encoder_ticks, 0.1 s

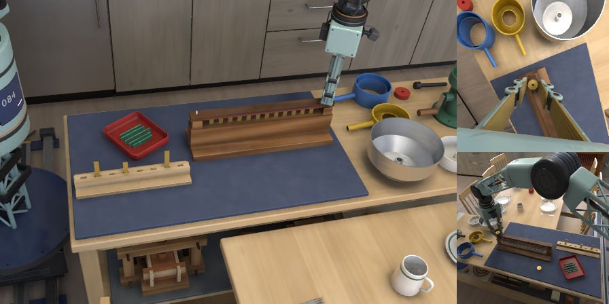R joints -12 60 57 0 63 -168, 1032 221 164, 0 0 -100, 1 -100 0, 35. Torso joints 166. Base. Camera 1019 -1042 1081, -14 70 -69, 96 27 8
1907,2735,2693,2051,2764,134,35,166,0,0,2048

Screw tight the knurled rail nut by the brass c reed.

1907,2735,2692,2051,2766,133,0,166,0,0,2048
